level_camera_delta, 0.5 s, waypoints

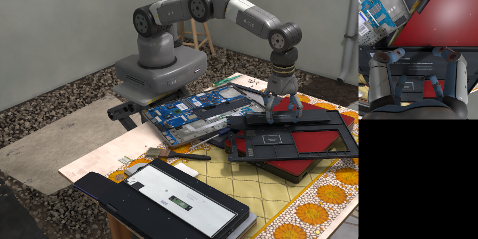R 246 629 1034, 0 100 0, 69 0 -73, 78, tips 0 -44 123, 46 0 123, 0 47 123, -47 0 123. Camera 1410, -4 52 85, 100 7 0

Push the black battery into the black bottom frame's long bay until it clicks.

R504503500500500500485t500516497i477500496m500476496r524500496
